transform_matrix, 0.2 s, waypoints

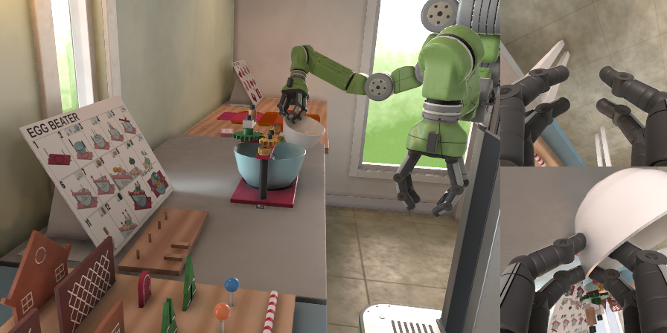R 540 -209 969, 11 56 -82, -88 44 18, 0, tips 19 -3 144, 18 12 146, -18 10 147, -18 -3 144. L 243 554 985, 0 0 -100, -91 41 0, 29, tips 19 22 147, 18 -22 147, -18 -22 147, -18 22 146. Base. Camera 450 1303 1269, 14 -94 -31, -99 -16 3
right matrix: -0.459 -0.881 0.113 0.540 -0.705 0.438 0.558 -0.209 -0.542 0.176 -0.822 0.969; gripper: 0.000; thumb: 0.019 -0.003 0.144; index: 0.018 0.012 0.146; middle: -0.018 0.010 0.147; ring: -0.018 -0.003 0.144
left matrix: -0.413 -0.911 -0.004 0.243 -0.911 0.413 -0.002 0.554 0.004 0.003 -1.000 0.985; gripper: 0.029; thumb: 0.019 0.022 0.147; index: 0.018 -0.022 0.147; middle: -0.018 -0.022 0.147; ring: -0.018 0.022 0.146
base: 0.000 0.000 0.000

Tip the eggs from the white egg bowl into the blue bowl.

right matrix: -0.615 -0.764 0.195 0.526 -0.600 0.614 0.512 -0.187 -0.511 0.198 -0.836 0.992; thumb: 0.018 0.020 0.129; index: 0.018 -0.025 0.121; middle: -0.018 -0.031 0.117; ring: -0.018 0.029 0.120
left matrix: -0.413 -0.911 -0.003 0.243 -0.911 0.413 -0.003 0.555 0.004 0.001 -1.000 0.984; index: 0.018 -0.021 0.147; middle: -0.018 -0.021 0.146
